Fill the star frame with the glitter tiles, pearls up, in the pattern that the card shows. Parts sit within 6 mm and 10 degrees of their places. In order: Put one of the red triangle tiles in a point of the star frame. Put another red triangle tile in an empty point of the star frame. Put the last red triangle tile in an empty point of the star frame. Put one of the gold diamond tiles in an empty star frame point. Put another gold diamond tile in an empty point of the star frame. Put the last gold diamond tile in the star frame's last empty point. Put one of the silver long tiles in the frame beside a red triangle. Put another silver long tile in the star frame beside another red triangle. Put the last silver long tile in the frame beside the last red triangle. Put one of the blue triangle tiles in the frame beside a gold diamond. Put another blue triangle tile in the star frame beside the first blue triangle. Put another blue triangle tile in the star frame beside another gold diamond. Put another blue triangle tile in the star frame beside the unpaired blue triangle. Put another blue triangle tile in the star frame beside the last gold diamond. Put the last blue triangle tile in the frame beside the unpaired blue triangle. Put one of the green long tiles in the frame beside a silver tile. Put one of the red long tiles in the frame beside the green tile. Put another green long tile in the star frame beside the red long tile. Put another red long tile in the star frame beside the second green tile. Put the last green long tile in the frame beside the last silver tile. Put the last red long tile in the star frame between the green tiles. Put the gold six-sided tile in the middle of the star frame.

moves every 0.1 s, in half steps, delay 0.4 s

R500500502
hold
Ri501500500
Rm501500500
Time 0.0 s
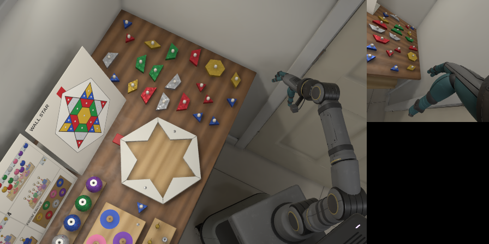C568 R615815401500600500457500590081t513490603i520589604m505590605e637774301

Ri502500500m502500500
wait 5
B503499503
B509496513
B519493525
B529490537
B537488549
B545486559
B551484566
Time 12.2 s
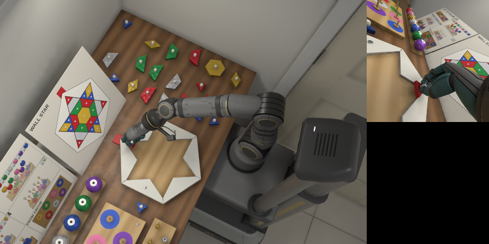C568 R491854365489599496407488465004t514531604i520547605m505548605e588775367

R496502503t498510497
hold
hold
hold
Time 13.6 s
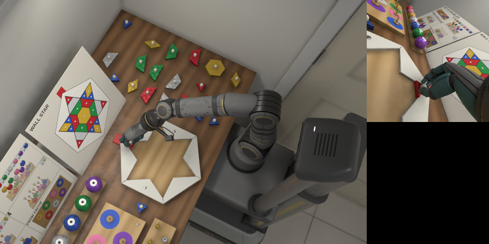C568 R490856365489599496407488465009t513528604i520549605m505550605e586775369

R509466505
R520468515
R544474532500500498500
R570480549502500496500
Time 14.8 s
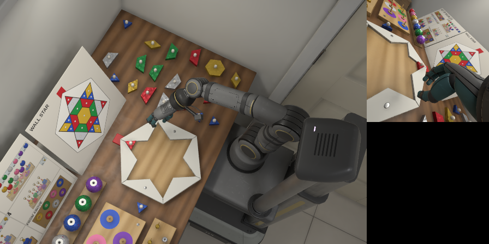C568 R516846383492600498406492466025t513521605i520558605m505558605e604775357

R615528579501502492500
R599528567501500492500
R568526549
R543520529503500494500
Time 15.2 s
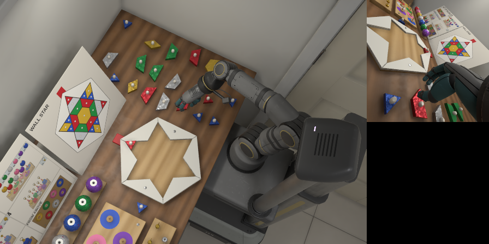C568 R541848400495600499406495466025t513521605i520558605m505558605e609776352

R520514515
hold
hold
hold
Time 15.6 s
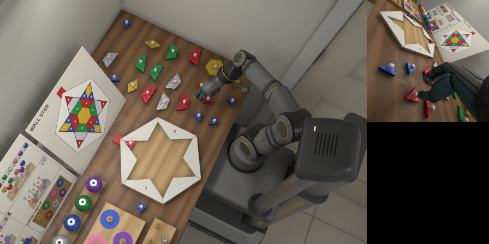C568 R557853411498600500406498466025t513521605i520558605m505558605e607775356

R498510502t500504500i500498500m500497500
R500522500498502498500t500506500i500496500m500495500
R500526500i500496500m500495500
R500520500t500505500i500496500m500495500
R498510502t500504500i500496500m500495500
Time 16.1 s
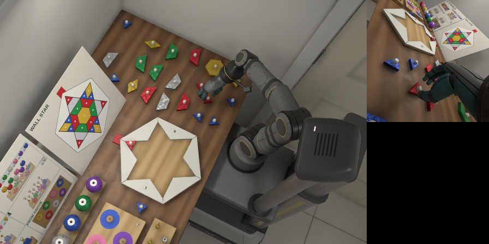C568 R559854412500600501406500467025t513521605i520558605m505558605e606775357

Rt500504500i500496500m500495500
Rt500505500i500495500m500494500
Rt500505500i500495500m500494500
Rt500501500i500498500m500499500
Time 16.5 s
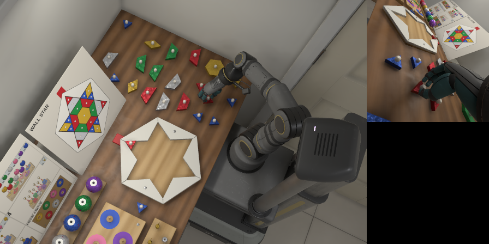C568 R559858412501600500405500467014t513526605i520554605m505552605e605775358

Rt500505498i499499499m500498498
Rt501510496i499497498m500497497
Rt501512495i499495498m499495497
Rt501511496i499495498
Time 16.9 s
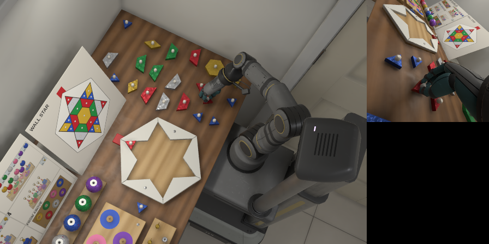C568 R559859412501600500405500467006t513530605i521549606m505547606e605775359

Rt501509497i498494498
Ri498493498m500497499
Rt501505498i498494498m501500500
R500492502
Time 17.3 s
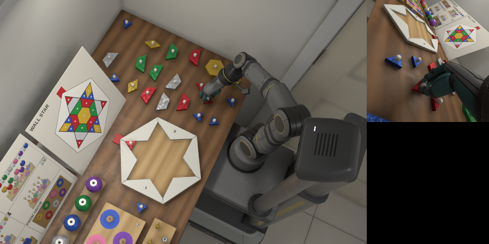C568 R559859412501600500405500467004t513531604i520550605m506546605e605775359

R500482502
R500468500i499494498
R498456500
R495452493500494500500
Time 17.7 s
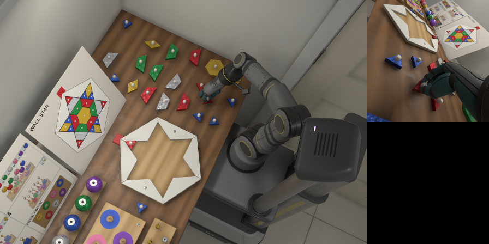C568 R559859412501600500405500467002t513532604i520550605m505544604e605775359

R490456483500486502500
R477466459498472502500
R466476433498458502500
R453486408496442500500t500507498
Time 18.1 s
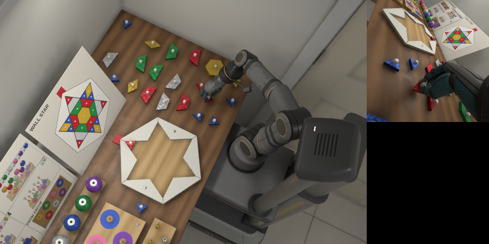C568 R559853412500600500405500467003t513532604i520550605m505544604e606775356

R445492390496430500500t500508498i499493498e504502499
R440498380496424501500t500509498m500499500e497498510
R438504379494424501500t501509497i498492497
R445508390494432501500m500498499
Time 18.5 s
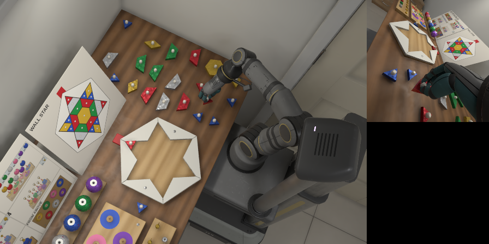C568 R555847405500600500412500453003t513532604i520550605m505544604e609776353

R453510408496442500500m500497499
R468508436496458500500
R479506459496474500500
R490504483498488502500
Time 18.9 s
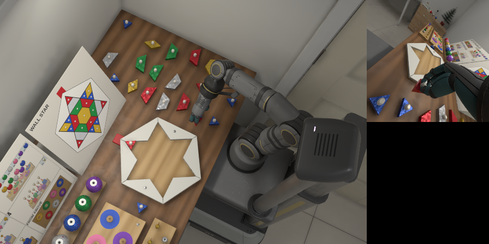C568 R545846384501600498441499419002t512533604i521550605m505545605e609776354

hold
R498500500
hold
hold
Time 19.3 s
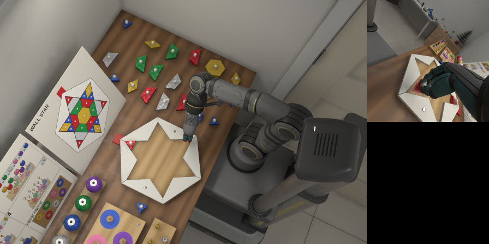C568 R539847370502600496468497405002t512532604i520550605m506544605e605775359

R500508502500510504500
R500518502501516508500
R500524500501516508500
R500526500
R500526502
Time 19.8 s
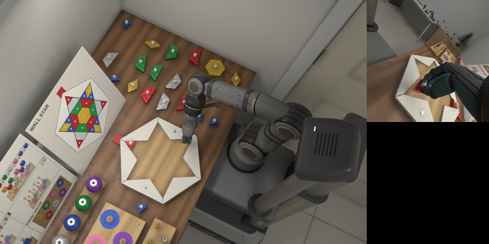C568 R538848369502600496469497405002t512532604i520550605m506544605e605775359

R500524502
R500518502
R502514502
R503510504
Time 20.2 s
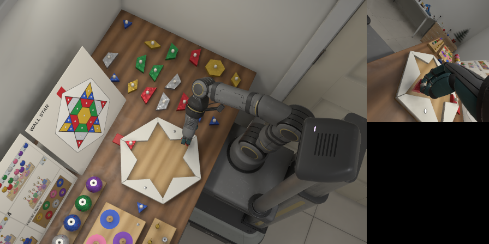C568 R538851369497600497462496408002t512532604i520550605m506544605e607775357

R505508507i498491497m500499500
R503506504
R503504504
hold
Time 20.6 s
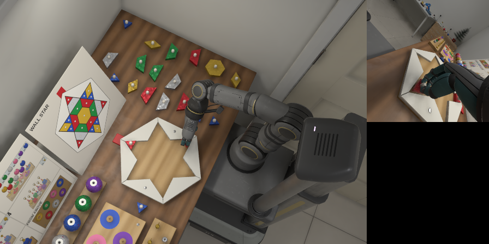C568 R538855369497600497462496408002t512532604i520550605m506544605e606775358

hold
hold
Rt502507498i499494498
Rt501502500i500498500m500499500
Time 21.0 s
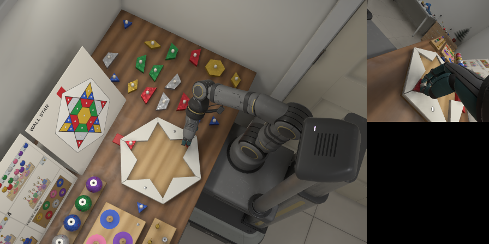C568 R539857370497600497462496408002t512532604i520549605m506544605e605775359

Rt500499500i500501500m500501500
Rt500499500m500502500
Rt500498500i499502500m500503500
R500498500t500498500i500502500m500503500
R500494500t500494500i500506500m500508501
R500488502t500492500i500508499m500513500
R498478502t500493500i499505500m500510500
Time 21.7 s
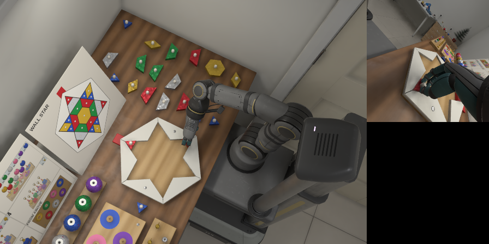C568 R539857370497600497462496408005t513531604i521551606m505545605e605775359

R498470504i499501500m500505500
R501466510500504500500
R505466521500510500500i500499500
R510472546500520498500
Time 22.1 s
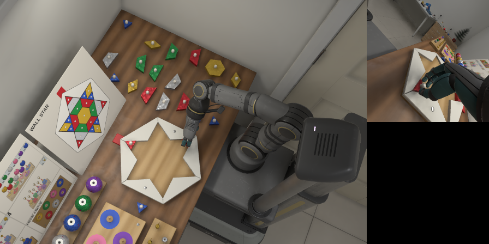C568 R539856370497600497462496408017t512525604i521557605m505553605e606775358

R515480570500532498500
R522486597500546498500
R528492614502554498500
R531498625502560496500
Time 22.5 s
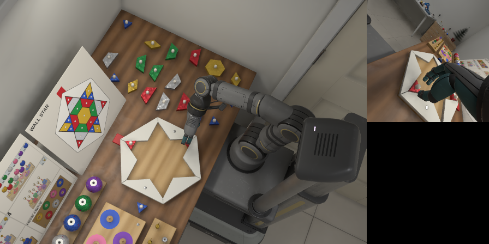C568 R540850371497600497459496409024t512521604i520558605m505558605e608775357

R532506629502562496500
R532514631500562496500
R531522627502560496500
R526526614502554496500
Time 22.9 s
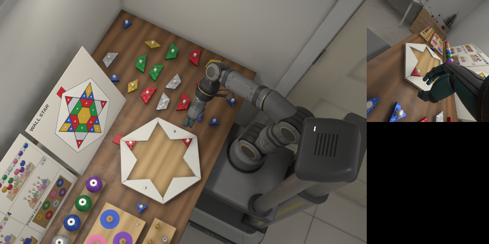C568 R543847387497600498437497422024t512521604i520558605m505558605e608775356

R522528595502546496500
R516524568502534498500
R509520541502520498500
R503512521502510498500
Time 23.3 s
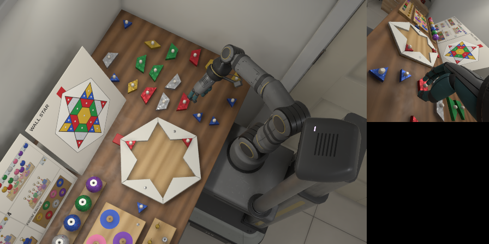C568 R548848408498600499415498448024t512521604i520558605m505558605e603774361

R501506508
hold
R500500500500500500500
hold
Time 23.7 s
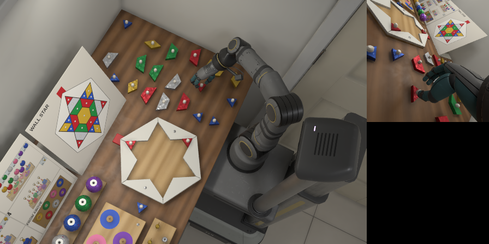C568 R553853424500600500404500473024t512521604i520558605m505558605e599774367

R498502500t500502500i500497500m500497500
R498512500500500502500t500505500i500495500m500495500
R500522500i500495500m500495500
R500524500t500504500i500495500m500495500
R500518500t500504500i500495500m500495500
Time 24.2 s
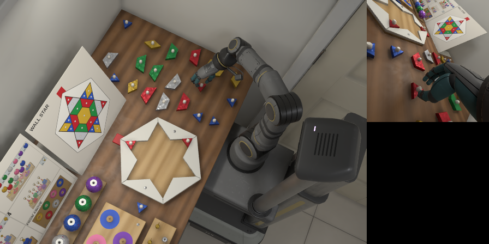C568 R553854425500600500403500475024t512521604i520558605m505558605e599774368

R500510502t500504500i500494500m500495500
R500504502t500504500i500494500m500495500
Rt500504500i500494500m500494500
Rt500501500i500497500m500499500
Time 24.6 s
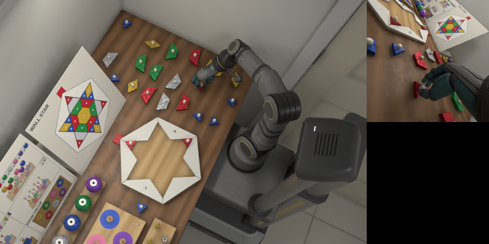C568 R553858425500600500403500475013t513526604i520552606m505552605e598774369

Rt501505498i499498498m500498498
Rt501510497i499497498m499496497
Rt501512496i499496498m499495497
hold
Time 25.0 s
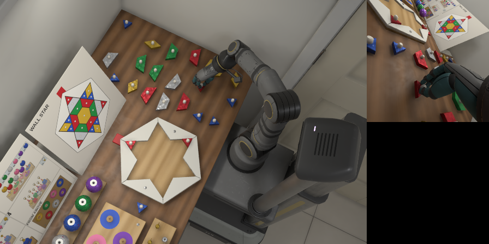C568 R553858425500600500403500475006t513528605i520546606m506547606e598774370

Ri499494498m500494498
hold
hold
R500492500
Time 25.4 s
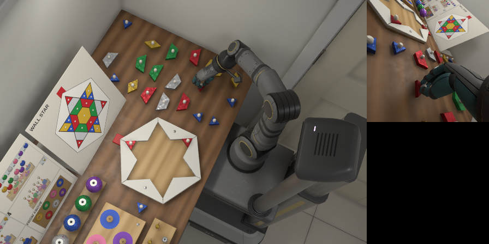C568 R553859425500600500403500475004t513530604i520546605m505548605e598774369

R500482500
R500466500
R498458500
R493454493
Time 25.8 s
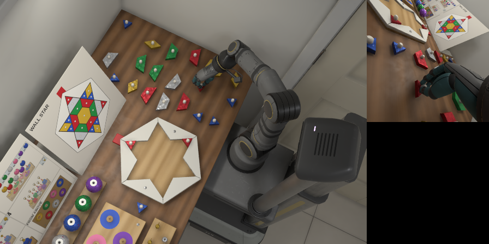C568 R553858425500600500403500475003t513530604i521545605m505547606e598774369

R486456482
R471464456500496500500
R456474430500494500500
R439484404498492500500e529508445
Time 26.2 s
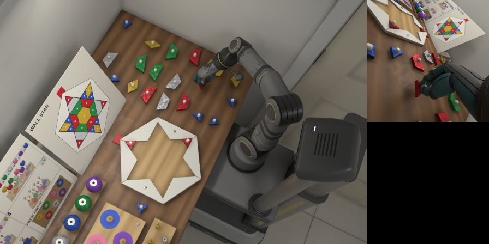C568 R553853425500600500403500475003t513530604i521545605m505548606e599774367

R432490385498492500500e531512443
R427494374498492500500e533514448
R430496366498490502500e536514454
R434498363498490502500
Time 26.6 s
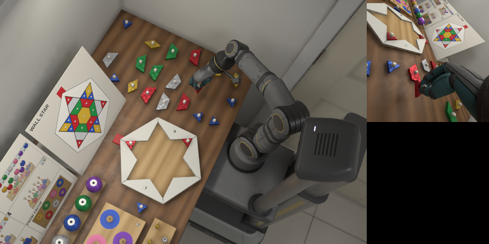C568 R547846416500600500404500473003t513530604i521545605m505548606e604774361

R441498362498490502500
R445500358498490502500
R451500357496490501500
R458502354496490500500
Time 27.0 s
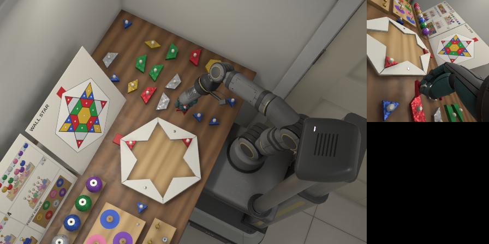C568 R534845392500600500405500467003t513530604i521545605m505548606e610777351

R464502352498490500500e513508492
R468504353498490502500e507506493
R474508356498490502500e499502496
R478510368496490501500e492496501
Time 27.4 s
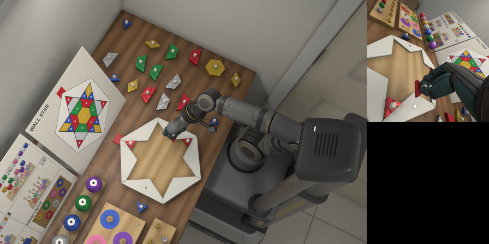C568 R525845366500600499408500462003t513530604i521545605m505548606e616779346

R484510389496492501500
R488506422t500510497m500493496
R492504451
R495502477498498500500
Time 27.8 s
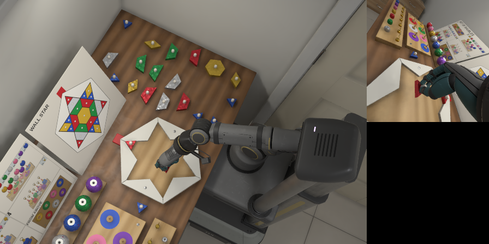C568 R520846339500600500410500456003t513530604i521545605m505548606e617780345

hold
hold
hold
R502506502500504504500
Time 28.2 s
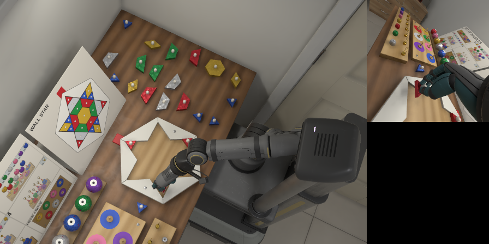C568 R518847325500600499411499454003t513530604i521545605m506547605e615780345

R501516504501508506500
R501524504501508504500
R500526504
R500524504500502500500
